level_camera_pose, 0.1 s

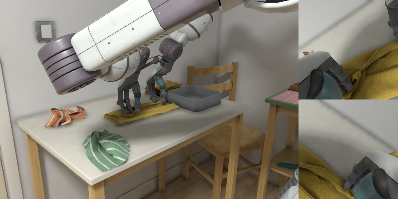R 47 400 1262, 17 96 -20, -64 27 72, 32, tips 21 32 153, 30 84 155, 6 84 155. L -71 393 1095, 19 96 -18, 68 -26 -68, 31, tips 21 -32 153, 30 -84 154, 6 -84 154. Camera 439, 0 30 95, 100 0 0
R512600566517596480436527572032t500500500i500500500m500500500 L482598524519596482568474432031t500500500i500500500m500500500

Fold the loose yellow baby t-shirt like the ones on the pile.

R513600564517596480437527572033 L484599522519596481568473432032
